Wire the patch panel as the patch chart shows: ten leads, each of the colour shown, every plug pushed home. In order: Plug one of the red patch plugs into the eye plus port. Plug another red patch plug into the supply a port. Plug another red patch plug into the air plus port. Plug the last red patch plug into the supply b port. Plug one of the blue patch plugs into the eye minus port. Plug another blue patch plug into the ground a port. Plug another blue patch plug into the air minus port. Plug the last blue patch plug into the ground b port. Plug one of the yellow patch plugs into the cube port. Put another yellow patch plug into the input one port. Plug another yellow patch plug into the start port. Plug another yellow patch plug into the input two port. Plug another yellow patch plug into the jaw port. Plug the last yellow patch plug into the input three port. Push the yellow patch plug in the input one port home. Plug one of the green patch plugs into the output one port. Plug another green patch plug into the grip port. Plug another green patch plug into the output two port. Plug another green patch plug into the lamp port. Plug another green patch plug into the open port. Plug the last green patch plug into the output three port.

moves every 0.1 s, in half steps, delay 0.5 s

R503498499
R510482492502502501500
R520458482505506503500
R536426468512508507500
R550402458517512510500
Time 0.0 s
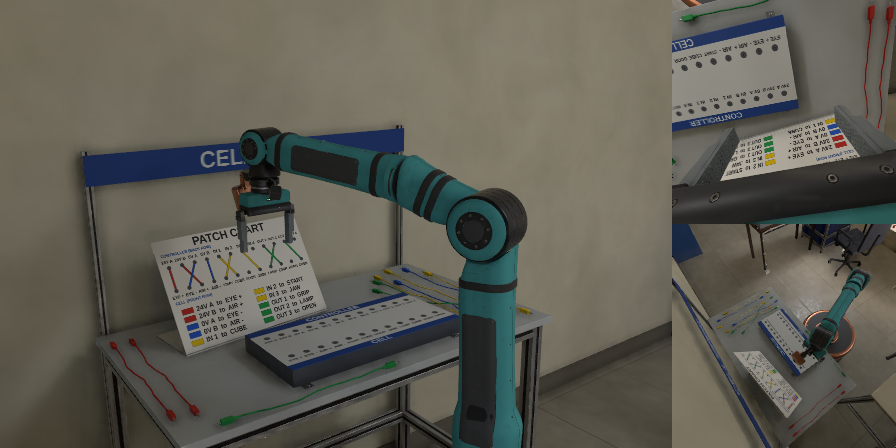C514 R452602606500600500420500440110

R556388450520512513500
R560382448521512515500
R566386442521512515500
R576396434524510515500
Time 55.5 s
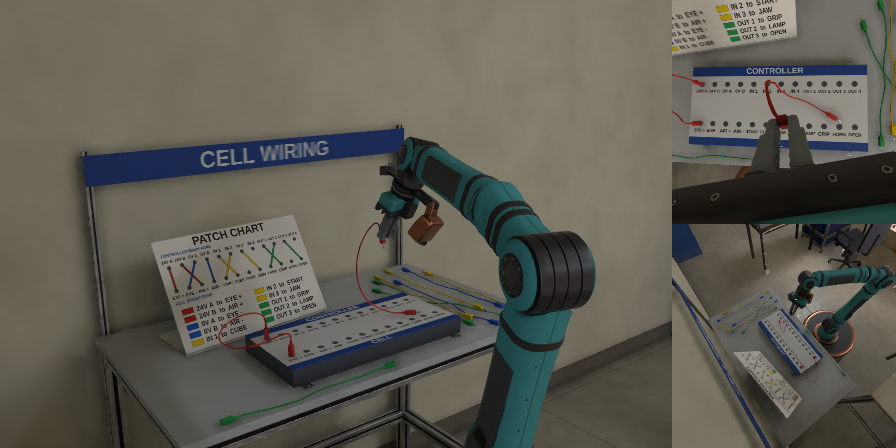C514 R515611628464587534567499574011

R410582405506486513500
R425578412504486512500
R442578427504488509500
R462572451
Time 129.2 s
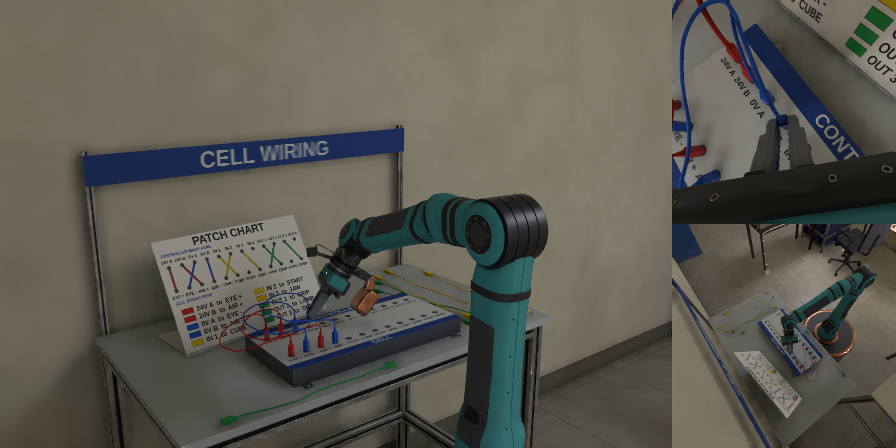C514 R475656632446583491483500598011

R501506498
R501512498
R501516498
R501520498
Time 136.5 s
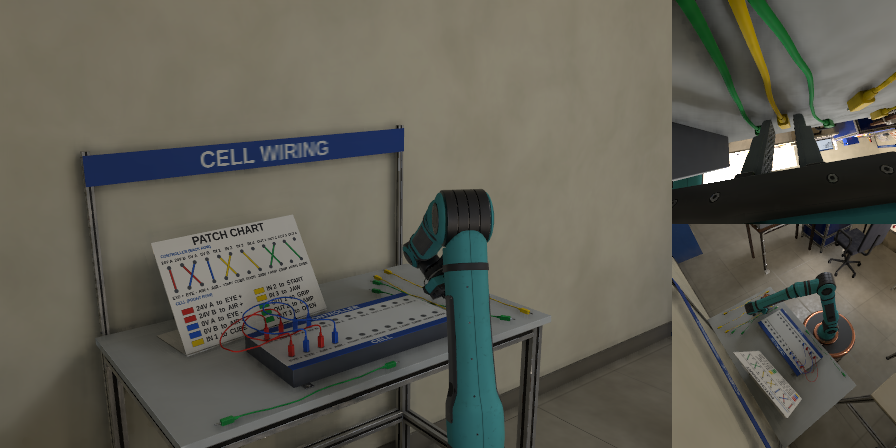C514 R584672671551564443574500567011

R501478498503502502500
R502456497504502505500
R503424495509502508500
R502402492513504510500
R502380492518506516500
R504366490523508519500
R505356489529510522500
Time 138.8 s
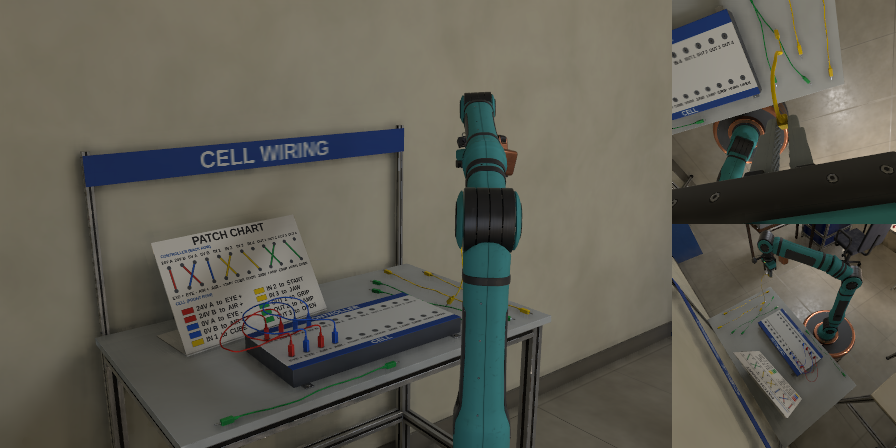C514 R586578665498600507586498551011

R399484462509482512500
R436494475
R467496485
hold
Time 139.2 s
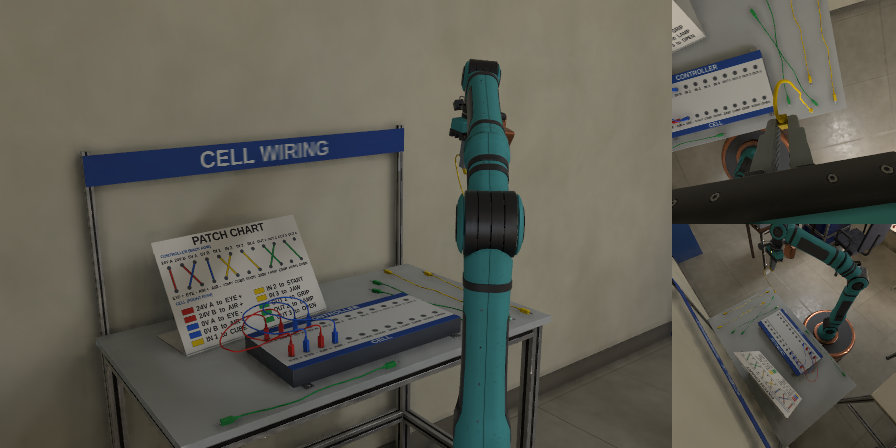C514 R573563661488596523582497557011

R498500496499498502500
R499500497
hold
hold
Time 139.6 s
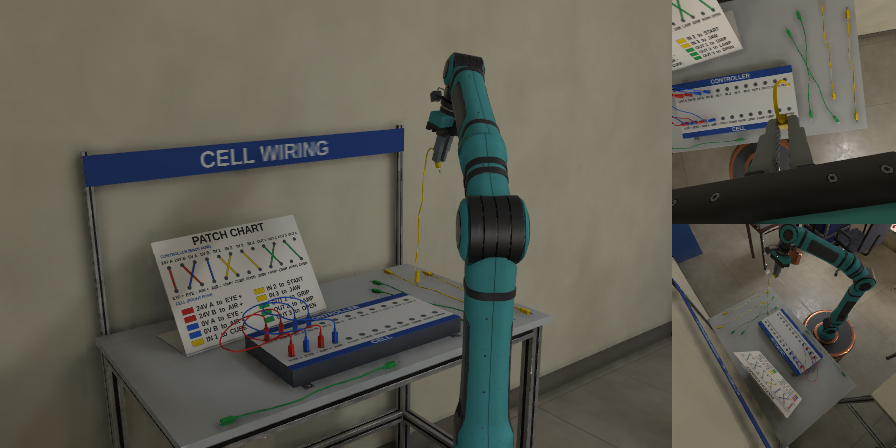C514 R557560655479594527577499564011

hold
hold
hold
hold
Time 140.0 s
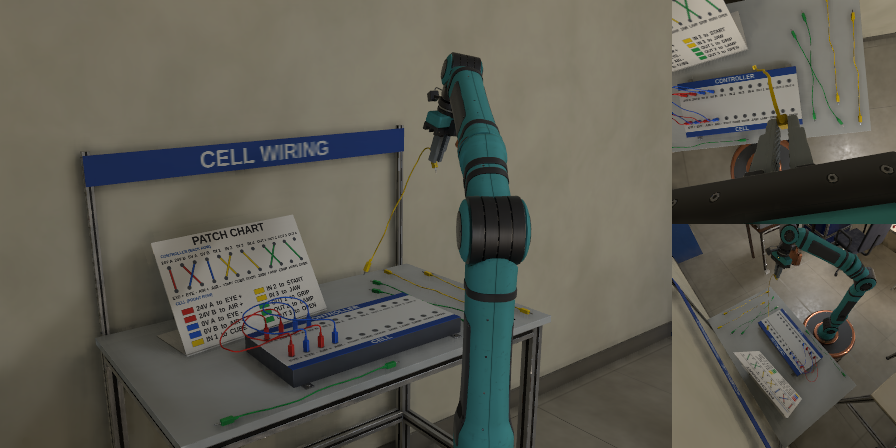C514 R556560655478594526577500564011

hold
hold
hold
hold
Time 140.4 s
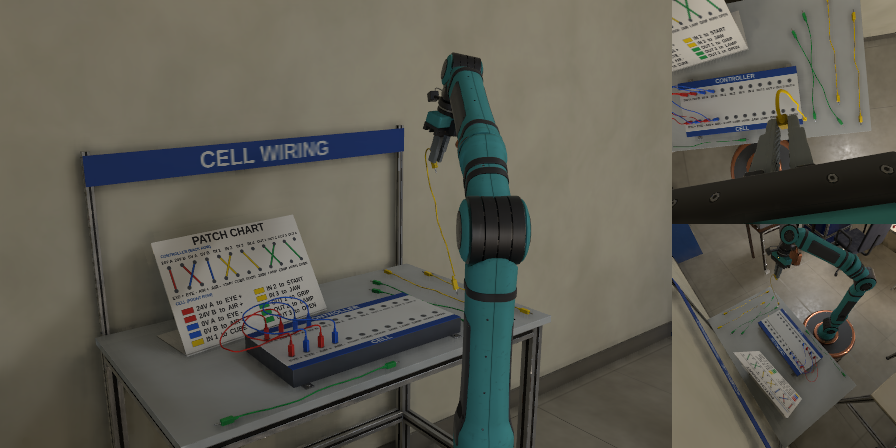C514 R556560655478594526577500564011

hold
hold
hold
hold
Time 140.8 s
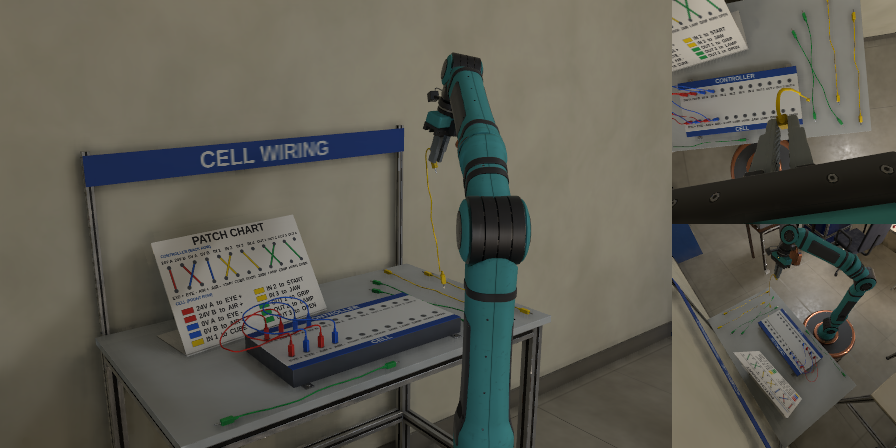C514 R556560655478594526577500564011

hold
hold
hold
hold
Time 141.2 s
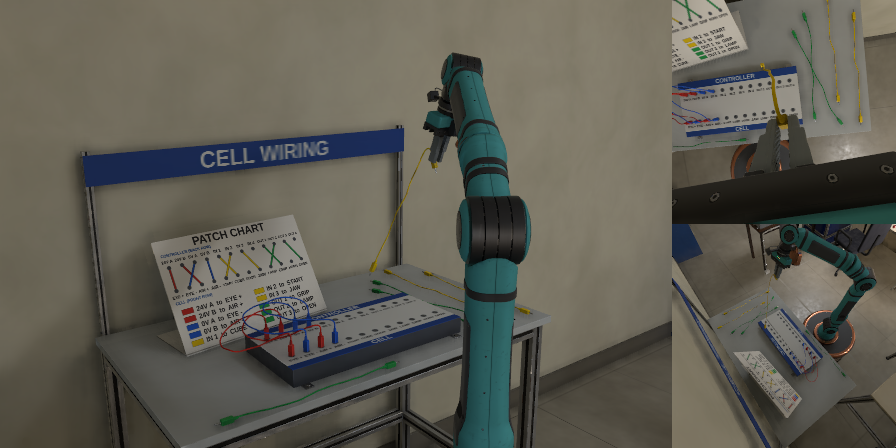C514 R556560655478594526577500564011

hold
R494530494500502500500
R487564487500504500500
R471600478500506500500
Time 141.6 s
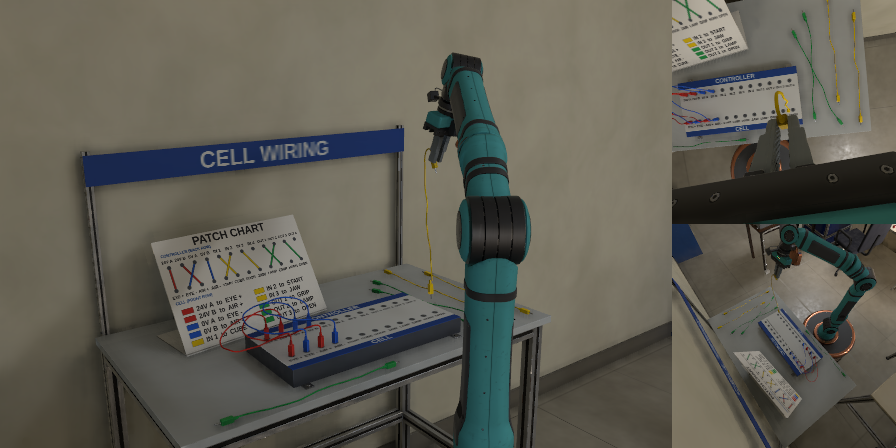C514 R556560655478594526577500564011

R457616467502506501500
R438622455505504503500
R423618446509502505500
R413612439511500509500
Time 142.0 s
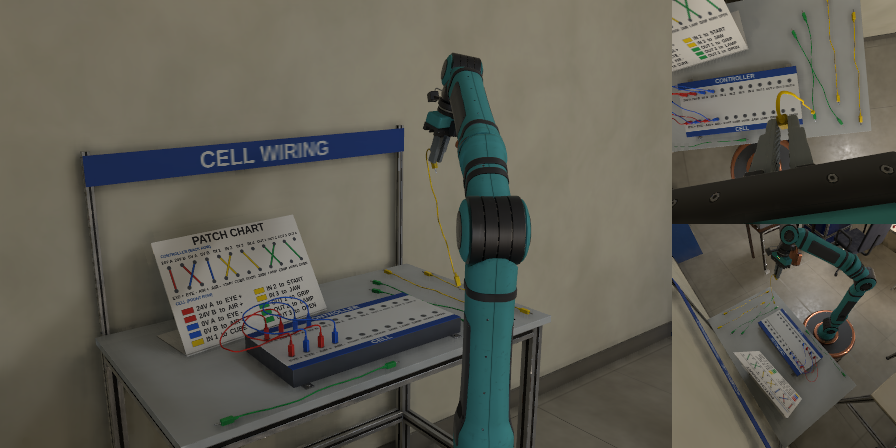C514 R556563655478594526577500564011

R409610437514498511500
R410610440516498512500
R410612440518496513500
R412612441517496515500
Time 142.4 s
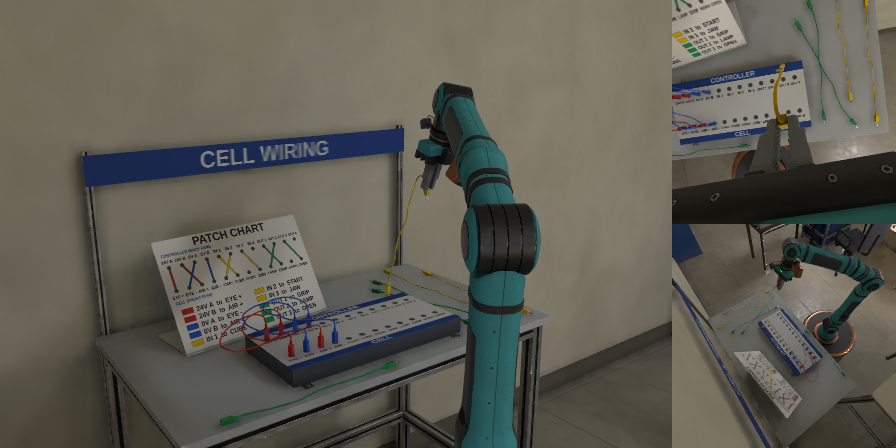C514 R547585649478593529579500562011

R412612441517494515500
R413612439517494515500
R416612439514494516500
R428616434512496515500
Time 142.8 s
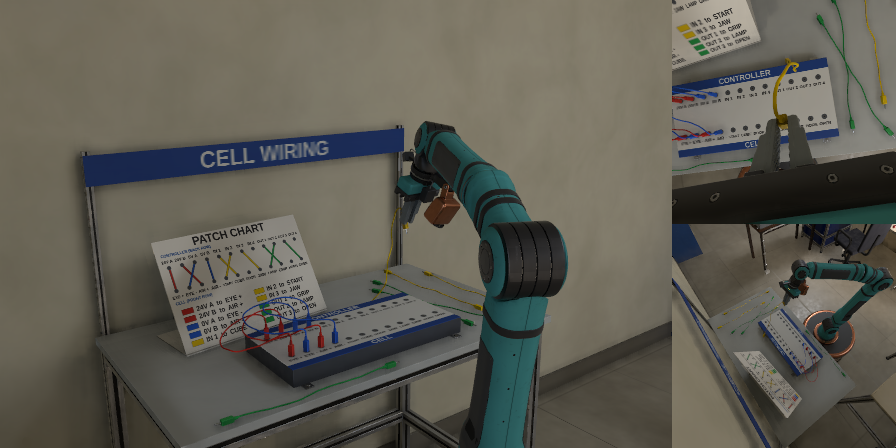C514 R531604639472589537578499562011

R443620437509496512500
R464616445509498508500
R480608457506500506500
R491588473503502502500
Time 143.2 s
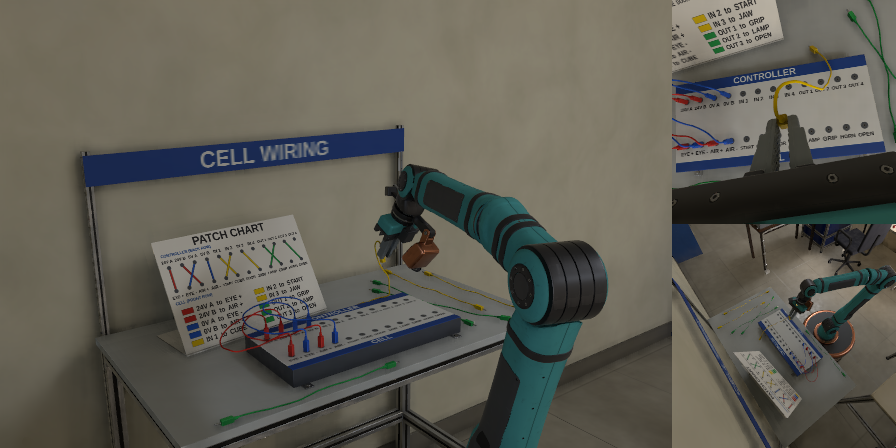C514 R518621631465583543577499564011

R496566483502502501500
R500540493
hold
hold
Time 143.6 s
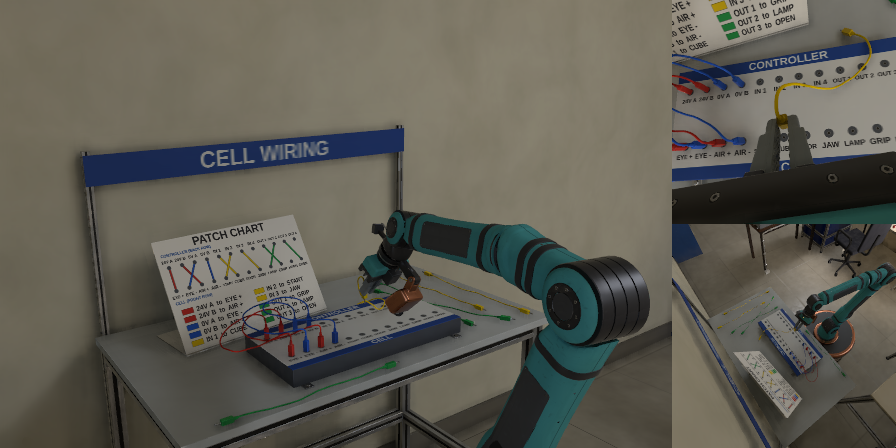C514 R509641621459578548576500565011

hold
hold
hold
hold
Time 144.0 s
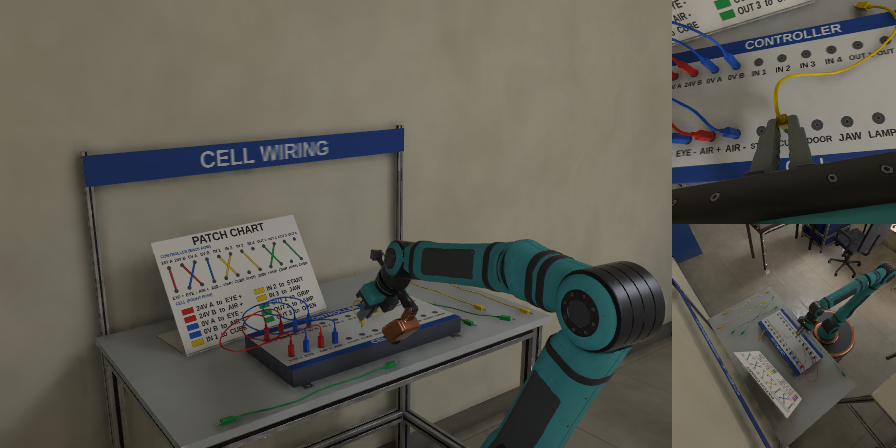C514 R508652618459577549577500564011

R502498501
hold
hold
hold
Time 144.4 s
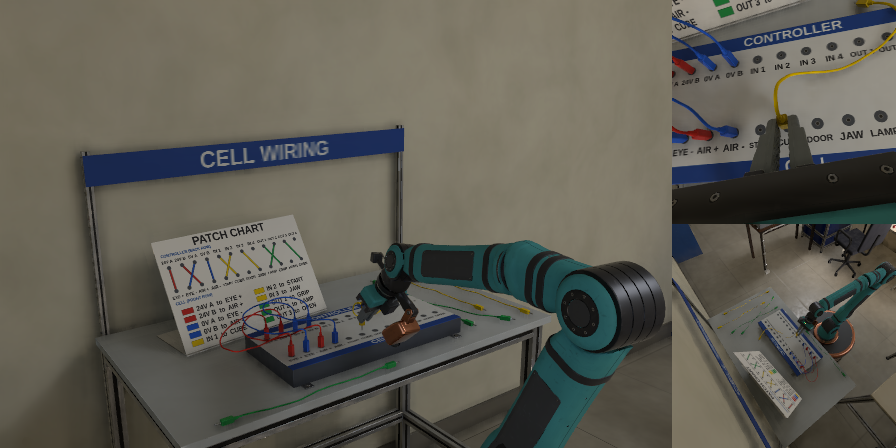C514 R509653618459577549577500564011

R500500500
hold
R500508500
R500516500
R500520500
R500518500
R501516498
R501512498
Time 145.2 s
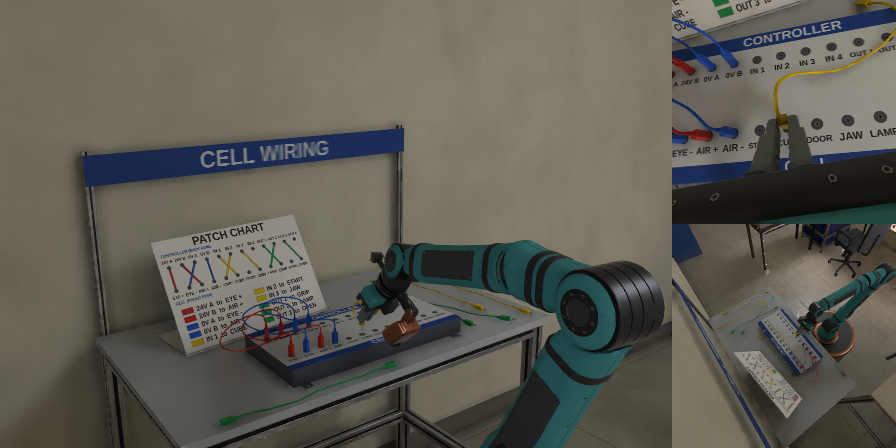C514 R509653618459577549577500564011

R500510500
hold
hold
hold
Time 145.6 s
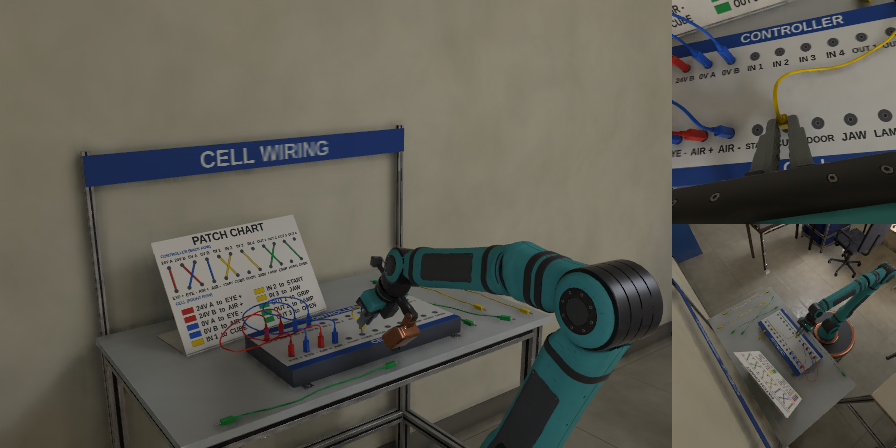C514 R508656618459577549577500564011

hold
hold
hold
hold
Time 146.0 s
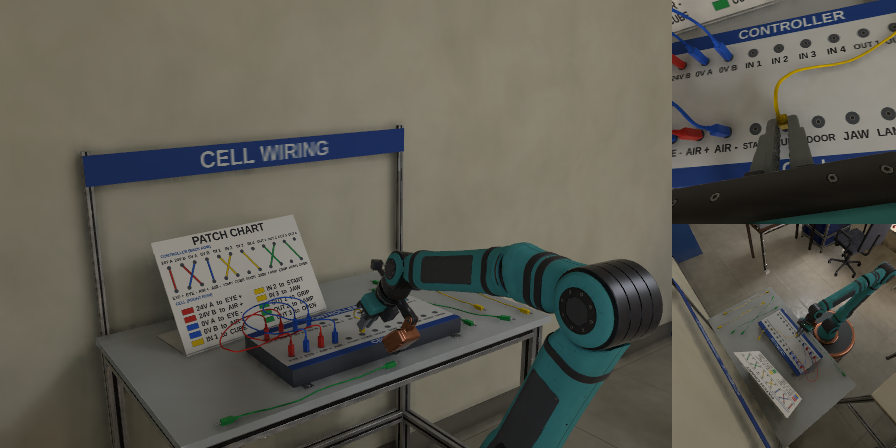C514 R509657618459577549577500564011

R500506500
R500512500
R500518500
R500522500
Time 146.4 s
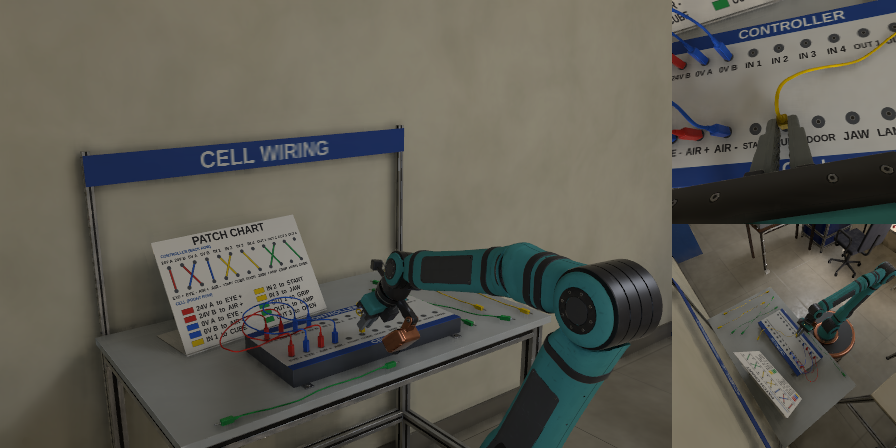C514 R509657618459577549577500564011

hold
hold
hold
R500504500
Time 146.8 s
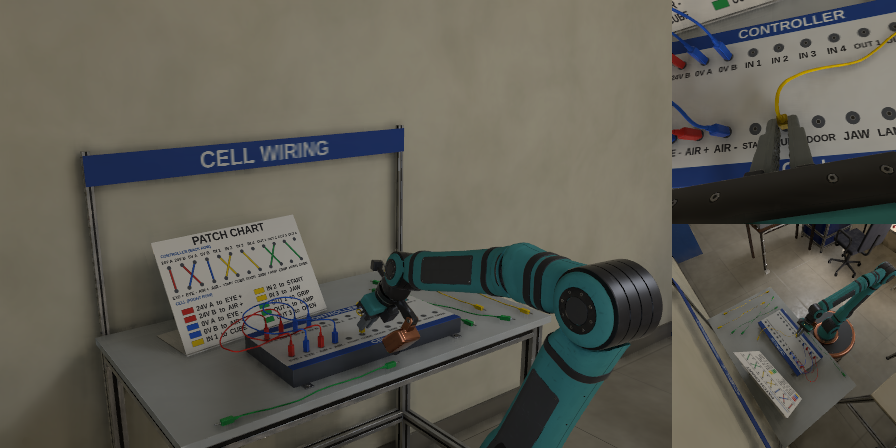C514 R509658618459576549577500564011

R500498500
R500496500
hold
hold
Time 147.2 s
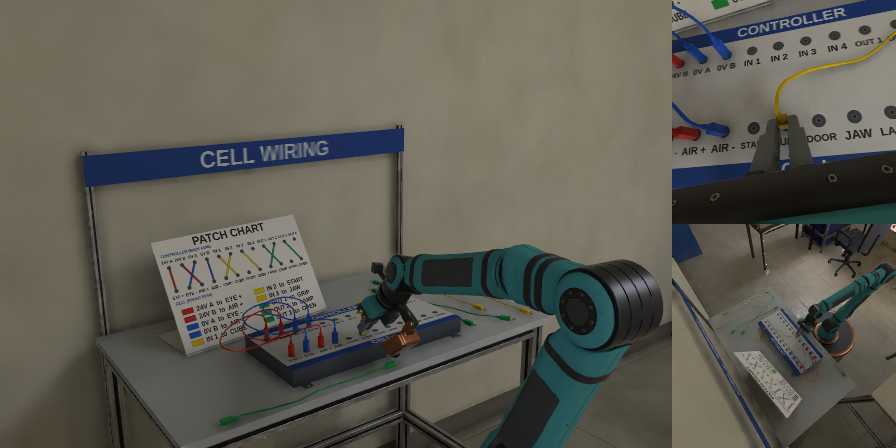C514 R509659618458576550577500564011

R500498500500500500514
R500498500502500501512
hold
hold
